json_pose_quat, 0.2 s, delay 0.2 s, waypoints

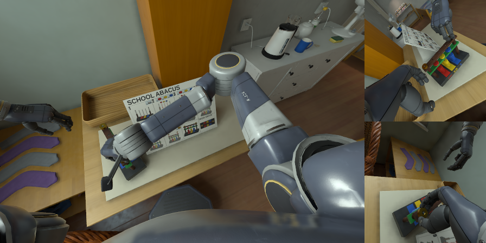R 294 180 189, 0 0 -100, 49 87 1, 19, tips 14 30 124, 25 62 125, 7 64 125, -10 43 56, -22 42 51. L 435 400 240, 0 0 -100, -21 98 0, 46, tips 15 -16 124, 24 -77 126, 6 -78 126, -10 -40 66, -21 -39 60. Base. Head -11 57. Camera 101 -11 687, 53 -11 -84, -20 -98 0
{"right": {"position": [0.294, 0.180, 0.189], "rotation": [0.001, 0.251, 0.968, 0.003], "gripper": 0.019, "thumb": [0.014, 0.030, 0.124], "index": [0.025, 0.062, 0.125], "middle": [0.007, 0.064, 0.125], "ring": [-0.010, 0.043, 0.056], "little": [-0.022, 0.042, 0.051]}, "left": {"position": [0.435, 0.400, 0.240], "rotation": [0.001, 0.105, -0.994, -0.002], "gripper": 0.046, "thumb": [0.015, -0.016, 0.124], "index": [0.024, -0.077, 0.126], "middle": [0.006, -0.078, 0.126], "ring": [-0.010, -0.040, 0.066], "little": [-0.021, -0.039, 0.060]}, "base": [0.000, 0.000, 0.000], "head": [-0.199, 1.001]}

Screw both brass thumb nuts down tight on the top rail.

{"right": {"position": [0.295, 0.180, 0.189], "rotation": [0.001, 0.274, 0.962, 0.000], "gripper": 0.004, "thumb": [0.021, 0.051, 0.117], "index": [0.022, 0.049, 0.120], "middle": [0.006, 0.053, 0.121], "ring": [-0.011, 0.043, 0.056], "little": [-0.021, 0.042, 0.051]}, "left": {"gripper": 0.047, "thumb": [0.016, -0.016, 0.124], "index": [0.023, -0.078, 0.126], "middle": [0.006, -0.078, 0.125], "ring": [-0.010, -0.041, 0.065], "little": [-0.021, -0.039, 0.059]}, "head": [-0.202, 1.001]}
